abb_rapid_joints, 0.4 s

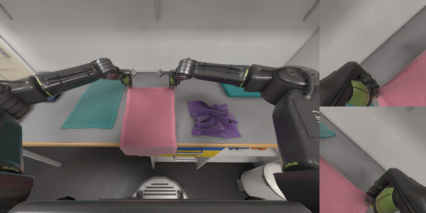R joints 96 27 -101 89 54 -59 69, 619 -71 946, 14 2 -99, 98 12 14, 0, tips 16 33 124, 21 48 125, 4 49 126, -13 47 122, -28 49 109. L joints 92 43 -94 93 56 -55 54, 621 181 947, 14 -2 -99, -98 13 -14, 0, tips 16 -37 124, 22 -50 125, 4 -49 126, -12 -47 122, -27 -50 110. Torso joints 380. Base. Head 0 49. Camera 102 1 1346, 66 0 -75, 0 -100 0
T_ROB_R: MoveAbsJ [96.1,27.4,-101.0,89.2,53.7,-58.7,69.0], vmax, fine, tool0;
T_ROB_R: g_MoveTo 0.5;
T_ROB_R: Set_thumb [15.6,33.0,123.8];
T_ROB_R: Set_index [21.1,48.2,125.0];
T_ROB_R: Set_middle [4.2,48.7,125.8];
T_ROB_R: Set_ring [-12.9,46.8,121.9];
T_ROB_R: Set_little [-27.6,48.8,109.3];
T_ROB_L: MoveAbsJ [91.7,43.3,-94.5,92.8,55.8,-55.1,54.4], vmax, fine, tool0;
T_ROB_L: g_MoveTo 0.0;
T_ROB_L: Set_thumb [15.6,-37.1,123.8];
T_ROB_L: Set_index [21.6,-49.5,125.4];
T_ROB_L: Set_middle [4.2,-48.8,125.9];
T_ROB_L: Set_ring [-12.5,-47.2,121.7];
T_ROB_L: Set_little [-27.2,-49.5,109.6];
Set_torso [379.7];
Set_base [0.0,0.0,0.0];
Set_head [0.0,48.7];

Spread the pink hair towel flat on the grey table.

T_ROB_R: MoveAbsJ [91.7,23.4,-101.4,78.9,52.3,-53.9,66.0], vmax, fine, tool0;
T_ROB_R: g_MoveTo 0.0;
T_ROB_R: Set_thumb [21.5,77.2,98.9];
T_ROB_R: Set_index [18.0,23.0,111.2];
T_ROB_R: Set_middle [5.5,34.8,117.7];
T_ROB_R: Set_little [-27.5,49.5,109.3];
T_ROB_L: MoveAbsJ [87.8,38.5,-94.6,82.9,54.2,-50.6,52.9], vmax, fine, tool0;
T_ROB_L: Set_thumb [21.4,-80.4,97.9];
T_ROB_L: Set_index [17.5,-23.6,111.1];
T_ROB_L: Set_middle [5.3,-34.0,117.3];
T_ROB_L: Set_ring [-12.5,-47.9,121.7];
T_ROB_L: Set_little [-27.1,-49.5,109.6];
Set_base [0.0,0.2,0.0];
